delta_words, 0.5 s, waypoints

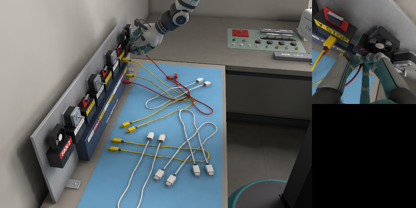R -102 539 1140, -75 64 16, 40 24 88, 4, tips 0 -8 142, 7 -2 141, 5 7 142, -3 13 144, -11 -9 144. Camera 688, -1 59 81, 100 1 0

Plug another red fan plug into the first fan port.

R right 2 up 1 tipaway 3 tipleft 13 close 4t500500500i497500499m498496498r502494497l505504497
